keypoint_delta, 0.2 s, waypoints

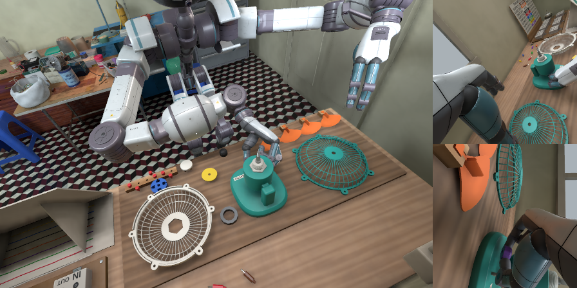R 68 597 423, -22 58 -79, 96 0 -27, 10, tips 24 36 133, 26 77 135, 9 56 79. L 340 394 518, -7 98 -16, 41 17 89, 119, tips 22 14 152, 30 -130 154, 6 -130 154. Base. Camera 1454, -10 73 67, 99 13 0

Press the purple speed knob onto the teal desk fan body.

R509506498498500503477500506t500506498i501494498m500500500 L500500500 B500500500
